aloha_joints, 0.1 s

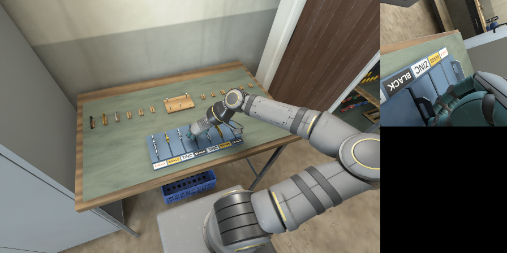R joints 99 61 91 128 -24 49 -99, 383 -12 53, 34 7 -94, -12 99 3, 2, tips 13 32 105, 21 48 106, 8 46 106. Torso joints 507. Base. Camera 10 134 622, 58 -20 -79, -32 -95 0
[1.730, 1.058, 1.585, 2.230, -0.415, 0.862, -1.736, 0.03, 0.013, 0.032, 0.105, 0.021, 0.048, 0.106, 0.008, 0.046, 0.106, 0.507, 0.000, 0.000, 0.000]

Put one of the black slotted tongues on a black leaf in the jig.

[1.689, 1.016, 1.612, 2.162, -0.373, 0.885, -1.665, 0.16, 0.012, 0.024, 0.104, 0.021, 0.056, 0.106, 0.009, 0.054, 0.105, 0.507, 0.000, 0.000, 0.000]
